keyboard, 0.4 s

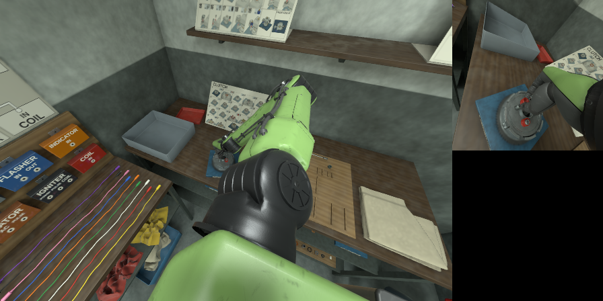R -40 672 491, 0 100 0, -52 -1 85, 4, tips 16 34 125, 16 61 126, 7 44 66, -10 41 59. Base. Head -66 52. Camera 793, 0 79 61, 100 0 0

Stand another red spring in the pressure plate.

> d2 f7 s4 q4 x4
